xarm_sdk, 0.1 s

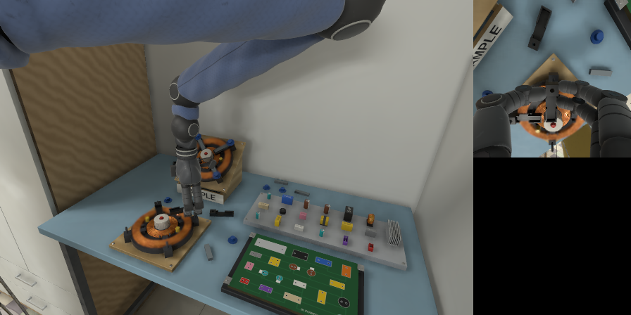R 589 -212 74, -3 -2 -100, -62 -78 3, 17, tips 0 -21 158, 15 19 160, -15 18 160. Base. Camera 86 -697 583, 76 48 -44, 54 -84 1
arm.set_servo_cartesian([589.2, -212.0, 73.7, 178.0, 0.5, -38.3])
arm.set_gripper_position(92)
arm.move_thumb(0.0, -20.7, 158.0)
arm.move_index(15.2, 18.8, 160.1)
arm.move_middle(-15.2, 18.0, 160.0)
base.move(0.0, 0.0, 0.0)

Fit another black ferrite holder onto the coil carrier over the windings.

arm.set_servo_cartesian([588.6, -216.8, 68.2, 177.7, 0.4, -38.0])
arm.set_gripper_position(11)
arm.move_thumb(0.0, -16.2, 156.3)
arm.move_index(15.2, 14.5, 158.4)
arm.move_middle(-15.2, 13.9, 158.2)
base.move(0.0, -0.1, 0.0)
